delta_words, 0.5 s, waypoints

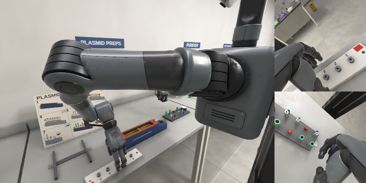R 167 357 902, -30 91 28, 39 39 -84, 8, tips 17 29 108, 25 64 109, 6 44 75, -13 40 66. L -106 443 426, 1 100 0, -60 0 80, 74, tips 16 -1 124, 28 -91 125, 6 -92 124, -13 -40 66. Base. Camera 491, -1 30 95, 100 2 0

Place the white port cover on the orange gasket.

R right 0 tipaway 0 open 1t500500500i500500500m500500500r500500500 L right 3 down 27 close 11t500495500i500506500m500506500r500500500 B500500500
